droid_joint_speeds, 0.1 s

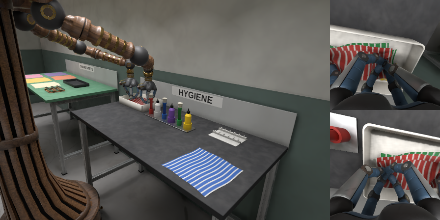R joints 17 67 -93 62 70 -76 -6, 785 -48 46, 0 0 -100, 58 82 0, 12, tips 0 -8 176, 15 -1 170, 2 23 173, 3 4 175. L joints 31 70 -101 77 72 -75 15, 748 138 49, 0 0 -100, -81 58 0, 0, tips 0 -2 178, 14 -1 169, 3 -14 170, -9 -9 183. Torso joints 462. Base. Camera -206 -1243 529, 66 67 -33, 72 -70 2

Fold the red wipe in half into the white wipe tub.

[0.02, 0.00, 0.00, 0.04, -0.01, -0.01, 0.03, 1.00, 0.000, -0.166, 0.080, 0.125, 0.004, 0.086, 0.000, 0.130, 0.091, -0.266, 0.000, 0.146, 0.01, 0.00, 0.00, 0.02, 0.00, -0.01, 0.01, 1.00, 0.000, 0.220, 0.090, 0.120, 0.000, 0.085, 0.000, -0.125, 0.086, -0.275, -0.002, 0.165, 0.000, 0.000, 0.000, 0.00]
